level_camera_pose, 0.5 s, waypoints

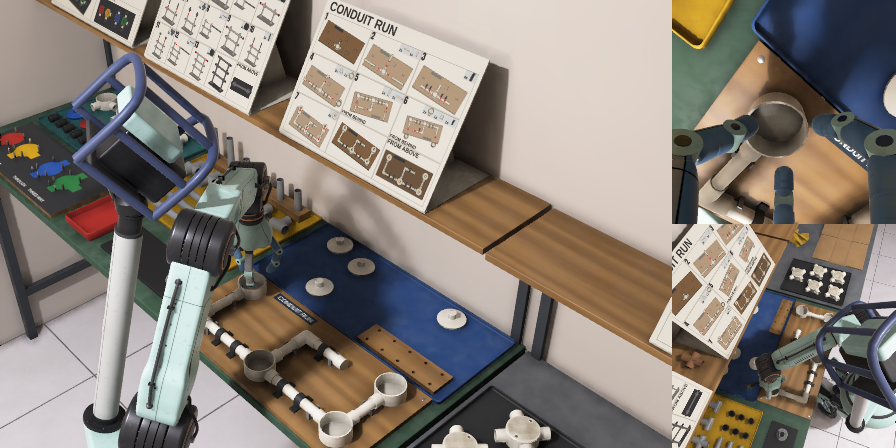R -183 1224 1516, 1 100 1, 81 0 -59, 53, tips 0 -33 147, 31 18 147, -30 18 147. Base. Camera 1294, 0 58 81, 100 0 0
R454806629501600501581500441053t500500500i500500500m500500500 B500500500

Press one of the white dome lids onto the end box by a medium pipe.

R480807631510599509584496446027t500513499i488493499m511493499
